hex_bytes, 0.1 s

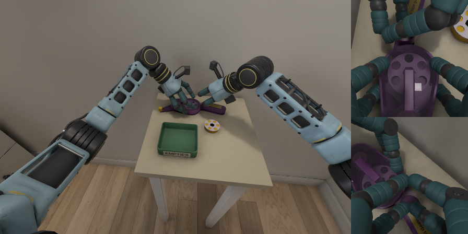R 111 363 462, -41 76 50, 78 0 63, 0, tips 19 -7 131, 19 6 131, -19 6 129, -19 -7 129. L 51 382 455, 64 77 -6, -10 0 -100, 44, tips 19 30 131, 19 -31 131, -19 -40 132, -19 38 132. Base. Camera 414, 0 71 70, 100 0 0

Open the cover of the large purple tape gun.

800800800800800800FFF8008008008008008008008008008008008008258037DA8008008009AB80080080080080080080081A7F38007F37F3800800800
